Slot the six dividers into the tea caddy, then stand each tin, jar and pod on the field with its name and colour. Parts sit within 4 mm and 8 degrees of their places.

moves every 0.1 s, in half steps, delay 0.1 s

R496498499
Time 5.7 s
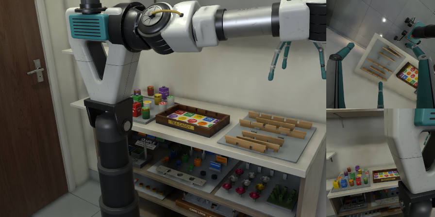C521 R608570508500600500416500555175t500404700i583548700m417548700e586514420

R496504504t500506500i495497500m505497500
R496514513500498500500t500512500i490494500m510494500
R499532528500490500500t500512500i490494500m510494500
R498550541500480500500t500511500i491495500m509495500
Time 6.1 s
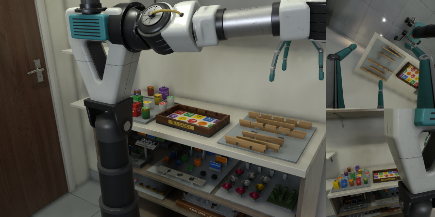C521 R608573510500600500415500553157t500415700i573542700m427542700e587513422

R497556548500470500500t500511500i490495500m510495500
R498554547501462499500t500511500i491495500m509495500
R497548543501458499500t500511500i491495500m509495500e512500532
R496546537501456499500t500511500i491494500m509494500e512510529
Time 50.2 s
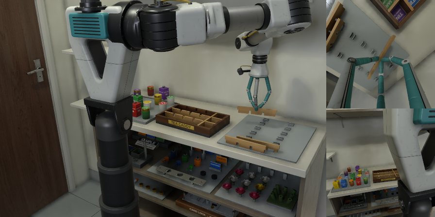C521 R596626573500600500536500593002t500490698i504504697m496504697e592519487

R438494512500456500500t500532485i472473480m527476482e495496514
R438494512500456500500e494494519
R439494515500456500500
R440494513500456500500
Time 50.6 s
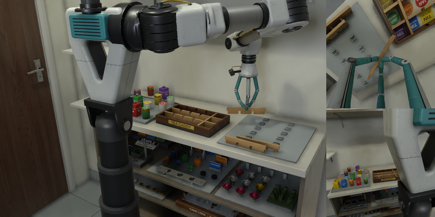C521 R585625575500600500509500600002t500490698i504504697m496504697e591518490

R440494513500456500500i473472480m526476482
R438494512500456500500
R438494512500456500500
R438494512500456500500t500533484i473471480m526475483
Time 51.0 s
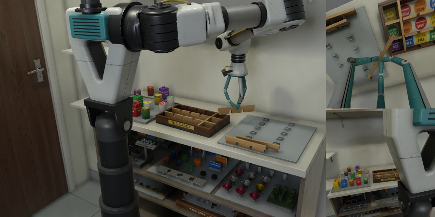C521 R575625578500600500482500598002t500489698i504504697m496504697e590518494

R438496512500456500500e490498526
R438496512500456500500e489496528
R438496512500456500500t500535483i472471479m526475482e487494529
R437494513500456500500
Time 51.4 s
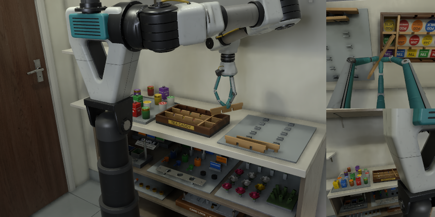C521 R564624580500600500456500590001t500489698i504503697m496503697e588517499

R437494513500456500500t500536482i472470479m526474482
R433494515500456500500
R422496516500458500500
R410496519500462500500t500538481i471469477m527473480
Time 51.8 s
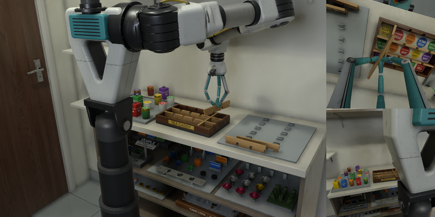C521 R553624583500600500433500574001t500489698i504503697m496503697e585517505

R408500519500472500500
R416506519500482500500t500539481i470468477m528473480e474504544
R434516514
R455522508
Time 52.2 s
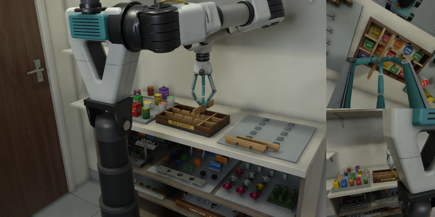C521 R538625586500600500422500562001t500489698i504503697m496503697e580518513

R476522503t500539480i471468477m527473480
R492516500i472468477m526473481
R497510500
R497506500
